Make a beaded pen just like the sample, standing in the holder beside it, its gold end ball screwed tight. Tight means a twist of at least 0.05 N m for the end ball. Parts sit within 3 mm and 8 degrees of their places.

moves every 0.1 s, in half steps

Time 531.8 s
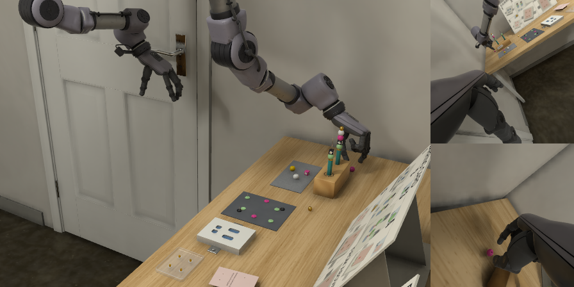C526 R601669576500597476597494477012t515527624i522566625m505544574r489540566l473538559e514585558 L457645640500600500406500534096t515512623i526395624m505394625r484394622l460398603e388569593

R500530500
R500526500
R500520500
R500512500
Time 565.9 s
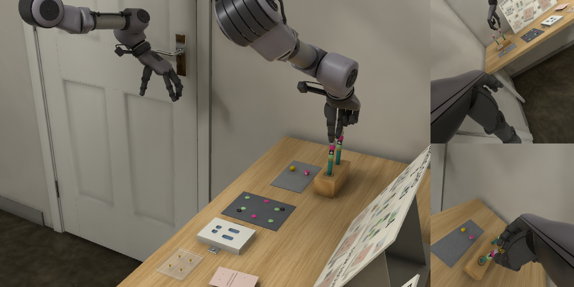C526 R577638549501600500534500594014t515532624i522562625m505562625r489540566l473537559e516549479 L457645640500600500406500534096t515512623i526395624m505394625r484394622l460398603e388569593

R500498500500440503500
R500498500500438503500
R502498499500422503500
R503498500501400502500
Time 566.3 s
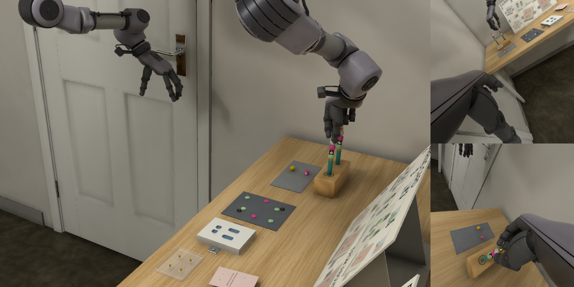C526 R577638548501600499486501599014t515532624i522562625m505562625r489540566l473537559e526548482 L457645640500600500406500534096t515512623i526395624m505394625r484394622l460398603e388569593

R502496503501384502500
R500498503501380502500m500499500
R500498500500380503500t500504500i500497500m500496500
R500498500497382502500t500505500i500496500m500495500
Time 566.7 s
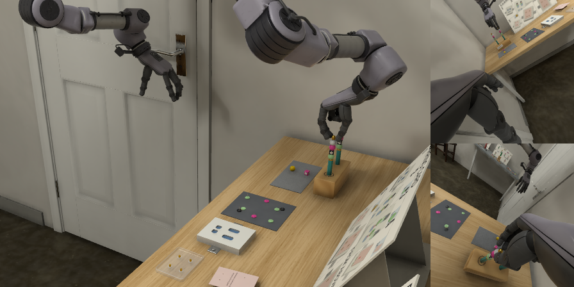C526 R577638548501600501417500556011t515534624i522560625m505560625r489540566l473537559e532563499 L457645640500600500406500534096t515512623i526395624m505394625r484394622l460398603e388569593

R502498503497414502500t500505500m500495500
R500498503497458502500t500505500i500496500m500495500
Rt500504500i500496500m500495500
R500498497498498501500t500499500i500495500m500499500
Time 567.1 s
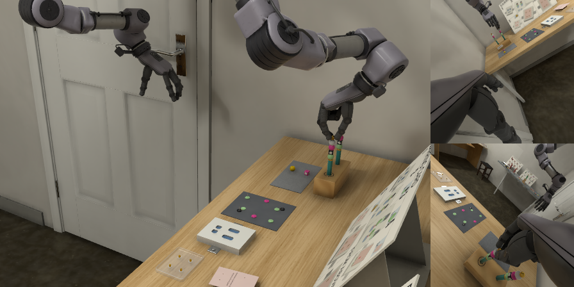C526 R577638548500600500405500530004t515537625i521557625m505555626r489540566l473537559e533570511 L457645640500600500406500534096t515512623i526395624m505394625r484394622l460398603e388569593

R501500502t500503499i500499500m500498499
Rt501508497i500498499m500497498r500500499l500500499
Rt501509497i500500499r500500497l500500497
Rt501507498i500498499
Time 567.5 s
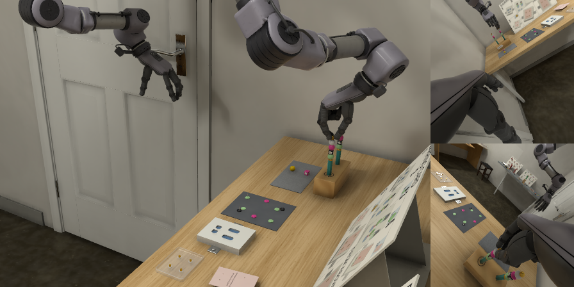C526 R578638548500600500405500530002t515539624i521557625m505555625r489540564l473537557e533570511 L457645640500600500406500534096t515512623i526395624m505394625r484394622l460398603e388569593

Rr500500497
Rt500505499i500496499r500500497l500501498
R500500500500510500500r500501498
R500502500500550500500
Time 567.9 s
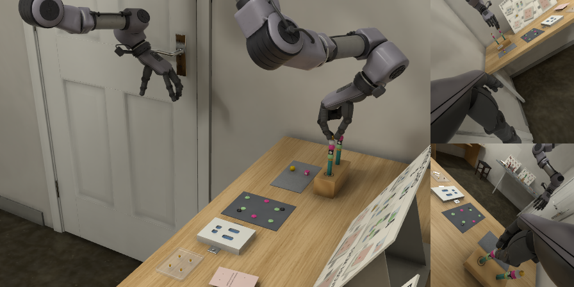C526 R578638549500600500407500536002t515538624i521556625m505555625r489541561l473538555e533570511 L457645640500600500406500534096t515512623i526395624m505394625r484394622l460398603e388569593

R499502498500592500500i500497499r500501499l500501499
R498500497500614500500t501507498
R497500500502620499500m500496499r500501498l500501499
R498500501502622499500t501508498l500500498
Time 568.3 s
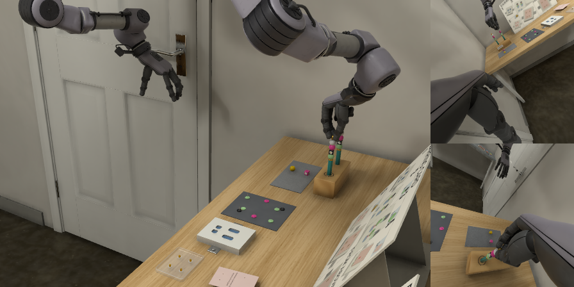C526 R577638548500600498459501591002t514538625i521556625m505555626r488542559l472539554e530556492 L457645640500600499406500534096t515512623i526395624m505394625r484394622l460398603e388569593

R498502501502614499500i500497499r500501498
R498502501504596499500m500496498l500500499
R497500502504574499500
R498500501502564499500
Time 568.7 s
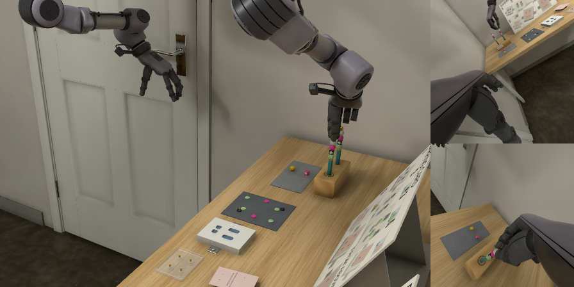C526 R578638548499600499515501599001t514538625i521556625m505554626r488542558l472539553e524546480 L457645640500600499406500534096t515512623i526395624m505394625r484394622l460398603e388569593

R497502502502560499500
R498502504500560497500
R500500503500558497500
R500500503500558497500
